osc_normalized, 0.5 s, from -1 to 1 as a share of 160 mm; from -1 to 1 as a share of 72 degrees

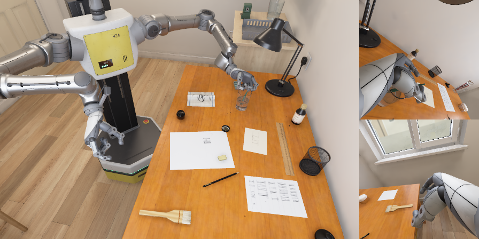R 666 -200 214, 59 39 -70, 54 -84 0, 34, tips 14 16 125, 16 86 127, 7 47 80, -11 43 71. L 616 496 148, 80 -56 -23, -53 -83 17, 17, tips 16 -28 122, 18 -74 124, 7 -47 80, -11 -43 71. Camera 1162 -257 801, -60 38 -70, 54 84 -1

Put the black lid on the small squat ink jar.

[0.000, 0.000, 0.000, 0.000, 0.000, 0.000, 0.34, 0.000, 0.000, 0.000, 0.000, 0.000, 0.000, 0.000, 0.000, 0.000, 0.000, 0.000, 0.000, -0.013, 0.005, 0.230, 0.000, 0.000, 0.000, 0.67, 0.000, 0.000, 0.000, 0.000, 0.000, 0.000, 0.000, 0.000, 0.000, 0.000, 0.000, 0.000]
